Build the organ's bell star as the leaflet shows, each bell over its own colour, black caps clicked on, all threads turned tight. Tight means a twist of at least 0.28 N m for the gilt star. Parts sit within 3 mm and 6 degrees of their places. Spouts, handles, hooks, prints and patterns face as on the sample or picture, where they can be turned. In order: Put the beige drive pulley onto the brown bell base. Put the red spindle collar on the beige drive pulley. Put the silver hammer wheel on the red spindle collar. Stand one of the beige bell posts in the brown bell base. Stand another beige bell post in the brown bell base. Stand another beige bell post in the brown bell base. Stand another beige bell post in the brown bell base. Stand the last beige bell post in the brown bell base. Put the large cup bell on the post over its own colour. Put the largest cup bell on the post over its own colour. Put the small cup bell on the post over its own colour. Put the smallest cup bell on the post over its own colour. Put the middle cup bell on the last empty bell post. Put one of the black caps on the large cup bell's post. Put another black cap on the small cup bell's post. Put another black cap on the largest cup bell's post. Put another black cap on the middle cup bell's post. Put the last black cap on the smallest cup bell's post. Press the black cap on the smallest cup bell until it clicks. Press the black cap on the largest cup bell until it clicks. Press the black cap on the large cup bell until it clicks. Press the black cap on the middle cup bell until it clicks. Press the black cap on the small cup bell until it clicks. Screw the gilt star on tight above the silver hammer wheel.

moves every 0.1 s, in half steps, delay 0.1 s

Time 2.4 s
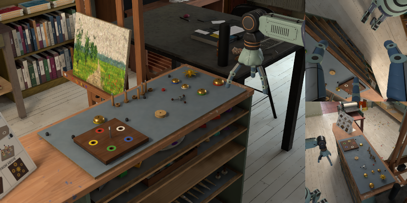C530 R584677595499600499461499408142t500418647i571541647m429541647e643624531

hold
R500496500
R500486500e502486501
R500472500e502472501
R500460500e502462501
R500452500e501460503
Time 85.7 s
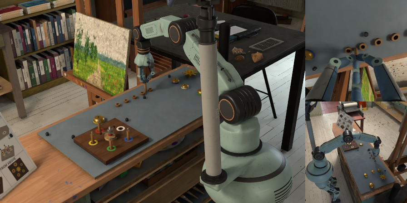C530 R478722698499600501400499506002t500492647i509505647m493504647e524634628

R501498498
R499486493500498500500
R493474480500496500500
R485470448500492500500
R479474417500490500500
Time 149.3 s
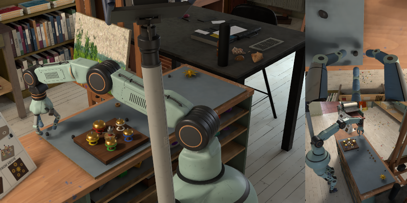C530 R374731604499600500402499480056t500464647i531518646m469518647e450653566

hold
R500502500t500505500i497498501m504497500
R503504499
R503504499t500505500i496498500m504497500
R502504501t500505500i495497500m505498500
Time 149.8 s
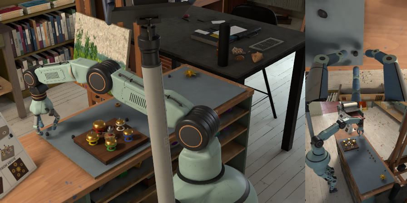C530 R374731604499600500402499480050t500468647i529517647m471516647e450652565

Rt500505500i495497500m505498500
R500506500t500505500i495497500m505498500
R501516498t500505500i495497500m504497500
R501524498t500505500i495497500m504497500
R500520500t500505500i495497500m504497500
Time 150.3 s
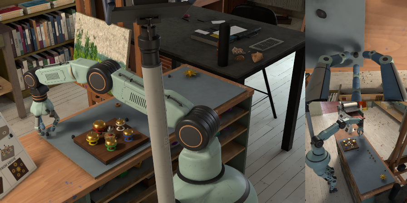C530 R374733604499600500402499480035t500475647i523513647m478513647e450652566

R500514500t500505500i495497500m505497500
Rt500505500i495497500m505498500
Rt500505500i495497500m505498500
R500500500t500505500i495497500m505497500
Rt500505500i495497500m505497500
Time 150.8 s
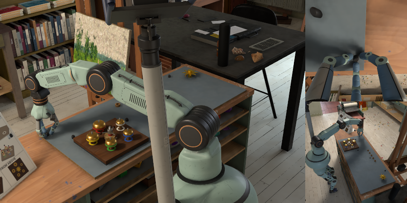C530 R374736604499600500402499480019t500483647i515509647m484509647e450653566

Rt500505500i495497500m505497500
Rt500501500m503498500
Rt500503498i495497497m505497497
Rt500505497i493496495m506496495
Rm506497496
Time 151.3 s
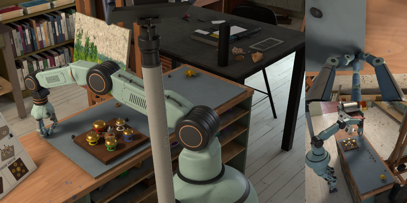C530 R374736604499600500402499480012t500487647i512507648m488507648e450653566

Ri494497497
R500498500t500504498
R502486501i495497498
R505470498
R527460488
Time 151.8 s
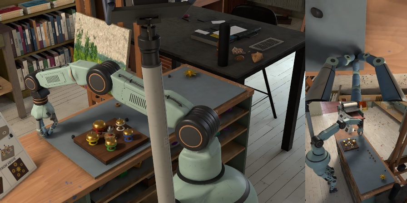C530 R374735604499600500402499480011t500487646i511507647m488507646e450653566

R553458477
R574456469
R587456465
R590458462
R590460462
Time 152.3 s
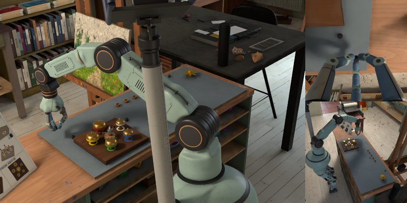C530 R389724598498600500402498480011t500487646i512507647m488507646e462628561

R588458461
R588460461
R586468462
R582480465
R574496469
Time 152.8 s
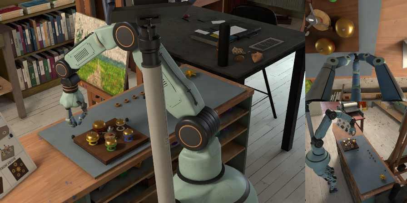C530 R413714588498600500402498480011t500487646i512507647m488507646e480606553

R566508474
R543512481
R522512490
R510510496
R504506500i494496497
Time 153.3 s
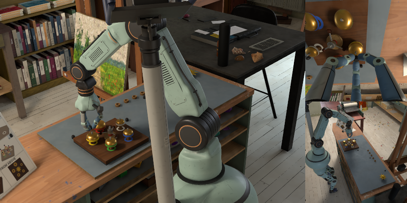C530 R427715582499600500402499480011t500487646i512507647m488507646e489600549

hold
hold
hold
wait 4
R502504496
R502510494
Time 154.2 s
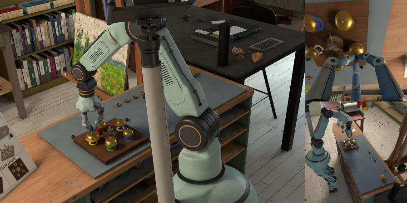C530 R428716582499600500402499480011t500487646i511507647m488507646e489600549

R502512496
R501512498
R500512500
R500512500
R500508500
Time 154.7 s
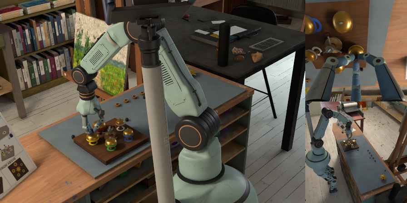C530 R428718581499600500402499480011t500487646i511507647m488507646e488600549

hold
hold
R500500500t500502499i497498498m503499499
Rt500499500i500499500m501500500
Rt500498500i502501500m498501500
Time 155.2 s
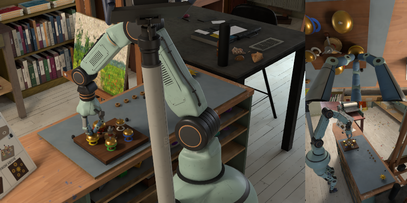C530 R428719581499600500402499480011t500487646i512507647m488507647e488601549

R500500500t500496500i504502500m496502500
R500496500t500490500i510506500m491505500
R500492500500498500500t500485500i514508500m487508500
R502482505500496500500i511506500m490506500
R508474512500492500500i506504500
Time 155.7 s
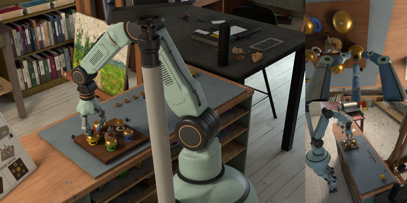C530 R428718581499600500402499479036t500474647i522513647m478513647e488600549

R522470535500488500500
R537472557500486500500
R548484577500484500500
R554498584500482500500
R555510586501482498500
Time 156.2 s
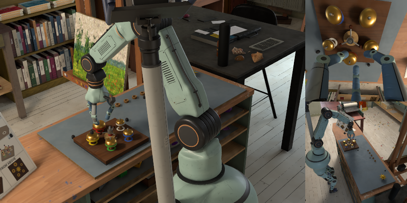C530 R437712595499600500406499467044t500470646i526515647m474515647e494598551

R553514585501482498500
R553514585501482498500
R553514585500484500500
R552514583502484501500
R550516578503482499500
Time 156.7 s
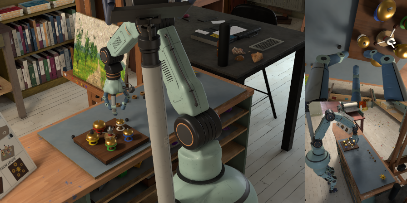C530 R451715618499600499412498452044t500470646i526515647m474515647e496602562

R538522560501482498500
R527532540501484498500
R514546519502484501500
R504556506502484501500
R498548499500486500500
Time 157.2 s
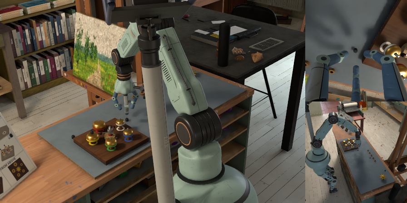C530 R459724630499600499421499438044t500470646i526515647m474515647e496607572

R499532497500490500500
R500514500
hold
hold
hold
R499506502t500505500i495497500m504497500
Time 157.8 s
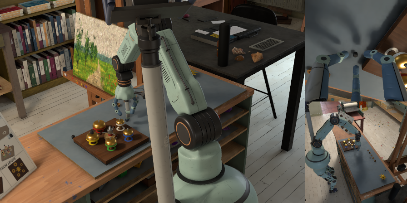C530 R459730630499600499425499434044t500470646i526515647m474515647e494610575

R499512502
R499522502t500505500i495497500m504498500
R499528502500498500500t500505500i495497500m505498500
R500524500t500505500i495497500m505498500
R500514500t500505500i495497500m504497500
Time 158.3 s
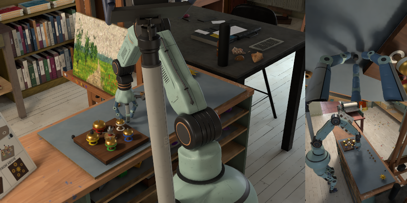C530 R459735631499600499426499433031t500477646i520512647m479512647e493613577

Rt500505500i495497500m504497500
R500502500t500505500i495497500m504497500
Rt500505500i495497499m505498500
Rt500505500i494496499m505498500
Rt500505500i494497499m505497500
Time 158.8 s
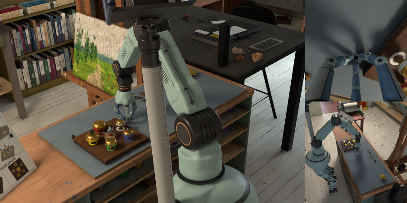C530 R459736630499600499426499433016t500485646i514508647m486508647e493613577

Rt500505500i495497500m505497500
Rt500501499i499499499m502498499
Rt500504497i494497496m506496496
hold
hold
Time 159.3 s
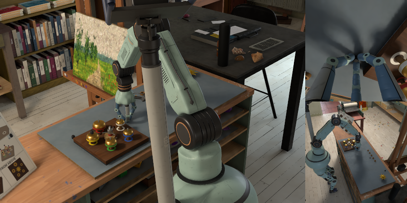C530 R459736631499600500426499433011t500487646i511506646m488508647e493613578

R503484499i495497498
R501464498
R501446494
R502438481
R506442450
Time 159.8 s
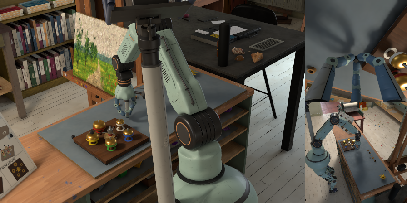C530 R459728630499600500426499433010t500487646i511506646m488508646e495610574

R508452419
R511456403
R511456398
R511462403
R509472406
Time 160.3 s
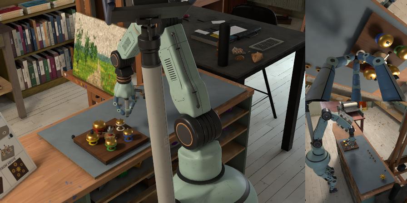C530 R462715607499600500425499433010t500487646i511506647m488508646e502597556

R510490411
R508506419
R506514446
R504514471
R501510487
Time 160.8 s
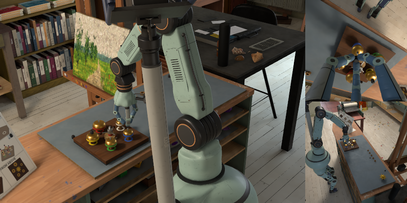C530 R464714587499600500426499433010t500487646i511506647m488508646e509591544

R499506493
hold
hold
hold
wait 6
R503504503
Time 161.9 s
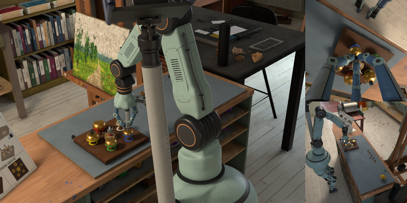C530 R464715586499600499426499433010t500487646i511506647m488508646e509591544

R505510504
R503512503
R502512501
R500512500
R498512499
